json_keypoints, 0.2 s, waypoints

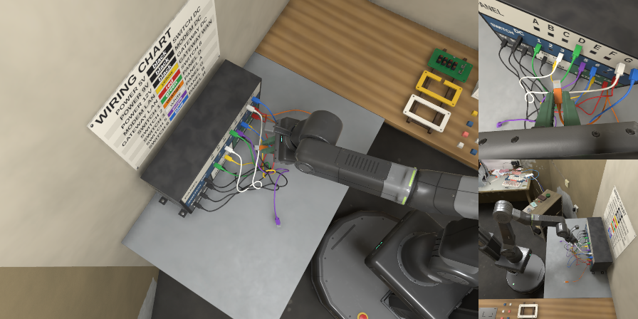R 620 170 992, 44 25 -86, 67 -74 12, 12. Base. Camera 436 434 1878, 23 -20 -95, -68 -73 -1
{"arm": {"points": [567.7, 139.4, 1095.2, 609.5, 181.3, 989.6, 630.7, 157.9, 993.5]}, "base": [0.0, 0.0, 0.000]}

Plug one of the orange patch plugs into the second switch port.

{"arm": {"points": [568.5, 161.3, 1096.9, 619.5, 192.9, 992.4, 630.8, 176.1, 994.9]}, "base": [0.1, 0.1, 0.000]}
